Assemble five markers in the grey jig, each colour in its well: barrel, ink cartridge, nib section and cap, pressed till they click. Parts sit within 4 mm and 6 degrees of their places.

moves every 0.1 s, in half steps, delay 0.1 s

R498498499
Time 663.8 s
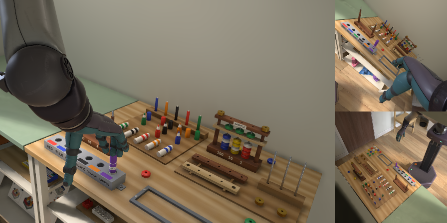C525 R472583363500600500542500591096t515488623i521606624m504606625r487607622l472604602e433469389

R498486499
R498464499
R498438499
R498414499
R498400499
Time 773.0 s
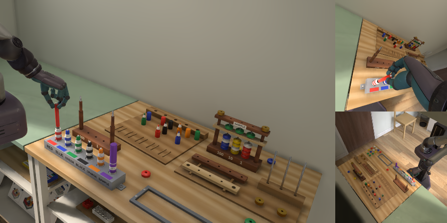C525 R413609476503600501591497542005t515538624i524558625m507557625r490543556l478542551e339491433

R502510499
R502514499
R501518498
R501520498
R501516498
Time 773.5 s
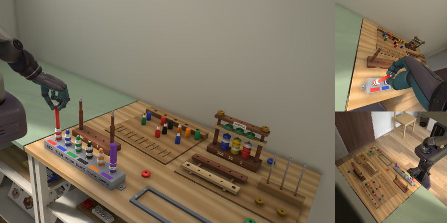C525 R413612477503600501591497542005t515538624i524558625m507557625r490543556l478542551e338493436

hold
hold
hold
hold
R501518498
R501538498501500502500
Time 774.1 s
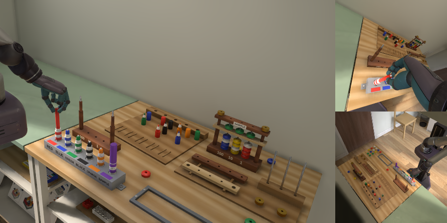C525 R413613477503600501591497542005t515538624i524558625m507557625r490543556l478542551e338494438

R501560498
R502572499
R502568499
R503558497t501507498i499496499m499496499
R501540498t500503499i500499499m500499499
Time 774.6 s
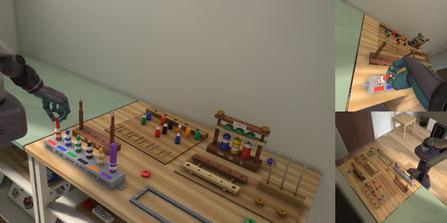C525 R413625477502600501591498542005t515538624i524558625m507558625r490543556l478542551e339504449

R501524498t500499500i500501500m500501500
R501512498t500497500i500503500m501503500
Rt500495500i500505500m500505500
hold
Ri500501500
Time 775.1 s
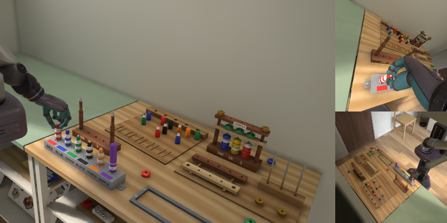C525 R413629477502600501591498542013t515534624i524562625m507561625r490543556l478542551e339507452

Rm500502500
R502496499t500494500i500504500m500507500r500499502l500499501
R511472503500498500500t500491500i500508500m500508500r501497503l501497503
R527448509r500498506l500499504
R564436522500496500500l500499503
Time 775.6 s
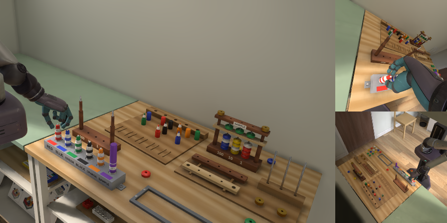C525 R414628477502600501590498543028t515526624i524568625m507569625r490540558l478540553e341503451

R599440536500496500500t500498500r500500503l500501504
R624456548500494500500r500500502l501499504
R638468552500494500500r500500502l501499504
R642478553500494500500r500500502
R644484553500494500500r500500502
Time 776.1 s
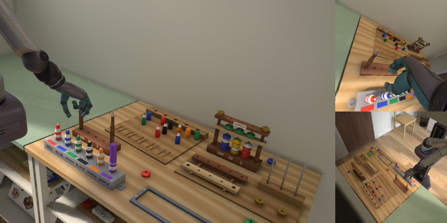C525 R434618485501600501589498546033t515523624i524571625m507571625r490540564l479539559e367492460

R645490555500494500500r500500502
R645494555
R644498553500494500500
R646500552
R646504552500494500500
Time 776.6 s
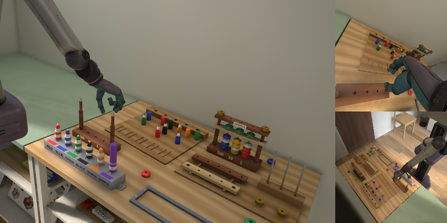C525 R462617496501600500587499549033t515523624i524571625m507571625r490540566l479539559e398491465

R644506553502494499500
R644510553502494501500
R644512553502494501500
R644516553500494500500
R642520553500494500500
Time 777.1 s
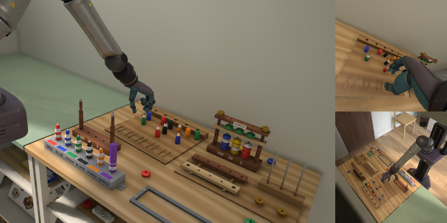C525 R491619507500600500585500553033t515523624i524571625m507571625r490540566l479539559e427497462

R641526554
R638532552502496499500e633590464
R631542548502496499500e623604465
R617548543502494499500e608614469
R589552530e578606481
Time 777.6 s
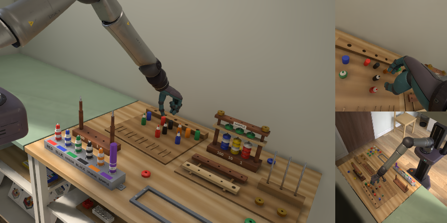C525 R519625518500600499583500556033t515523624i524571625m507571625r490540566l479539559e453515456

R557548518
R525534510
R509518504
hold
hold
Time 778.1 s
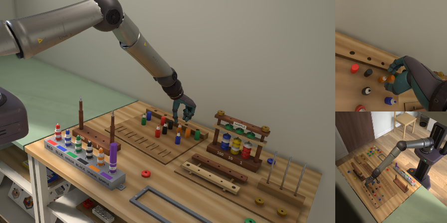C525 R528633521500600500582500557033t515523624i524571625m507571625r490540566l479539560e459525454

hold
hold
hold
R496498499
hold
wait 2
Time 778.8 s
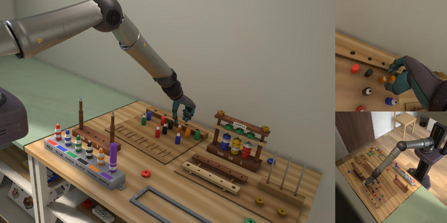C525 R528633522500600500582500557033t515523624i524571625m507571625r490540566l479539559e458525455

hold
R499510498
R501524498498498501500
R501544498
R501558498t500505500i500496500m500496500
R499556498
R498546499i500496500m500496500
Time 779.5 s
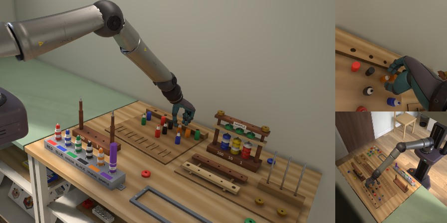C525 R528640522500600499581501558029t515525624i524569625m507569625r490540566l479539560e460532456

R498526499t500504500i500496500m500496500
Ri500496500m500496500
Rt501509498i499496499m500496499r500500499l500500499
R499500498t500503500i500496500m500496500r500500501l501500500
Rt501510497i499495499m500495498r500500499l500500499
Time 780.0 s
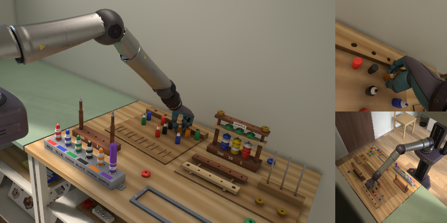C525 R528645522500600499581501558016t516532624i524563625m507563625r490540566l479539559e460535456

Rt502523491i498488496m499489495r500500497l500501498
Rt504535483i497483493m499484492l500500497
R497496497t503530486i497485494m499486494r500500497l501501497
R485480483500494500500i497484494m499485493r500500497
R470462465500488500500t503527488i497485494m499485493l501501498
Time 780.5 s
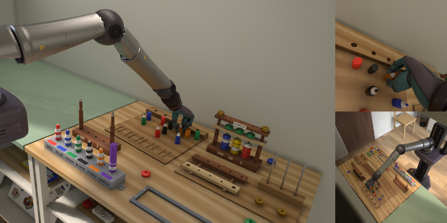C525 R528645521500600499581501558012t515535623i523561625m506562625r490540562l479540556e460534456

R446448438502480499500t503524490i498486495m500487494r500500497l500500498
R425446414502472499500t503521492i499487496m500488495l500500498
R409450398500468500500t503519493i499489496m500490496r500501497l500500498
R403452391500464500500t502516494i498490496l500501498
R400456390499464502500t502514495i498492497m500492497r500501498
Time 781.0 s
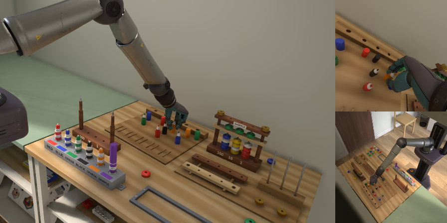C525 R516636508501600500571500570012t515534623i524561625m506562624r490540558l479540553e460513445

R400458388501464502500t502513496i498493498m500493497r500501498l500501499
R398460389501462502500t502514495i498492497l500501499
R398462389501462502500t502517494i498491497m500492496r499501499
R398464389499462502500i499490497r499502499e503442385
R398466389499464502500t502520493i499489496m500491496e496448385
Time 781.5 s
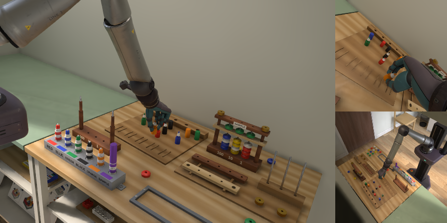C525 R497628486501600500552500586013t515534623i523561625m506561624r490542556l478542551e461497424

R397470387500464500500m500490496
R397474387501464502500t502521492i497488496m500489496
R397476387501462502500t502520493i497489497
R399480386501464502500
R400484390500464500500t502518494m499490496
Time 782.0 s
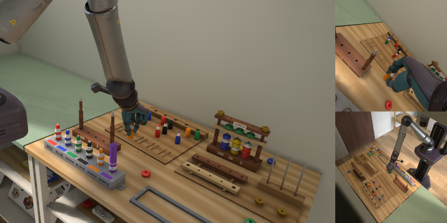C525 R477622464500600500529500596012t515534623i524561625m506561625r490543556l478542551e458489402

R406490397500466500500t502516495i498491497m499492497
R421496413501472502500t502513496i499493497m500493497
R439500435499480502500t501511497i499494498m500495498
R463502460499488502500t501510497i499495498m500496498
R480502480t501510497
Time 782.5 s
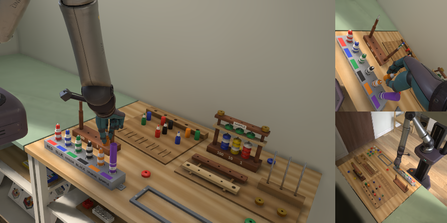C525 R461620446500600500510500599013t515533624i524561625m506561625r490543556l478542551e454486389

hold
Rt501511497i499494498m500495498
Rt501513496i499493498m500494498
Rt501514496i499492498
hold
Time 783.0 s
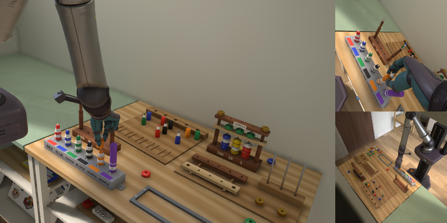C525 R459621445500600499508501600013t515533624i524561625m506561625r490543556l478542551e454486389

Rt501513496m500494497
R500500500t501511496i498493497
Rt501509497i499494498m500495498
Ri499495498m500496498
R499500498t502512496i499494498m500495498
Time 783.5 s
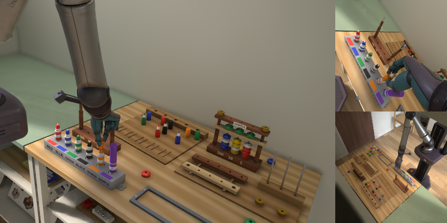C525 R460621445500600499508501600013t515533624i524561625m506561625r490543556l478542551e454486389

Rt502515495i498493497m500494497
Rt502516495i498492497m500493497
Rt502517494i498491497m500492497
R500502500502500499500t502519494i498490497m500491497
R499506498504500499500t502520493m500491496
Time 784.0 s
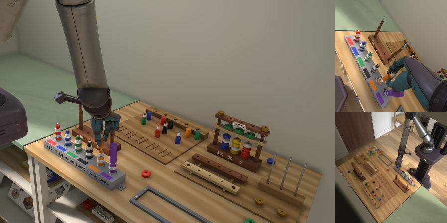C525 R460621445500600499508501600013t515533624i523561625m506561625r490543556l478542551e454486389

R499514498506500498500t502519493
R499522498t502517494m500492496
R499528498t501515495i499491497m500492497
R499530498t501514495m500493497
R498530499t502522491i498487495m500489495
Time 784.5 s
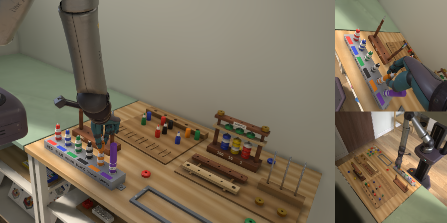C525 R460625445500600502508498600013t515534624i524561625m506561625r490543556l478542551e458491388

R498526501t503527488i497485494m500487493
R500524500t503528488i497484494m500485493
R500522500t504529488
R499518498t504529487
Rt504528488
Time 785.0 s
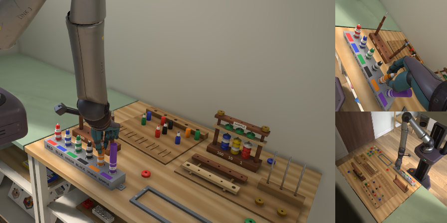C525 R460629445501600503508497600012t515534624i523561625m506561624r490543556l478542551e462494389

R499510496i498486495m499487494
R499498496t503527489
R499492498t503526489i498487496m499487495
R500490500e491492490
R498490501t503524490m500488495e494494491
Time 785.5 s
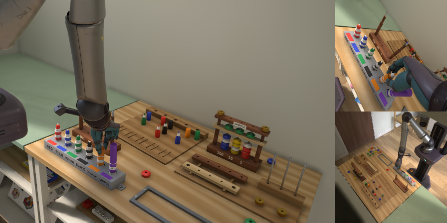C525 R460628445501600502508498600011t515535624i525561625m506561625r490543556l478542551e461493389

Rt503522491i497488496
Rt503520492i497489496m500490495
Rt503519493i497490496m499490496
Rt503518494m499491496
Ri498491497
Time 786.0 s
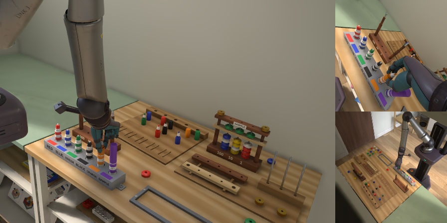C525 R460627445500600502508498600012t515534624i524561625m506561625r490543556l478542551e460493388

hold
Rt502519493i498490497
hold
R499502498
R499504498t502517494i498491497m500492497
R499506498t501507498i499496499m500497499
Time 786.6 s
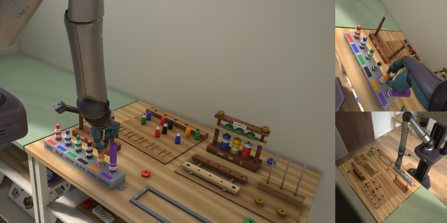C525 R460627445500600502508498600012t515534624i524561625m505561625r490543556l478542551e460493388

Rt500499500i500501500m500501500
Rt500497500i500503500m500503500
Rt500496500i500505500m500505500
Rt500494500i500505500m500506500r500498504l501498502
Rm501504500r500499504l500499503
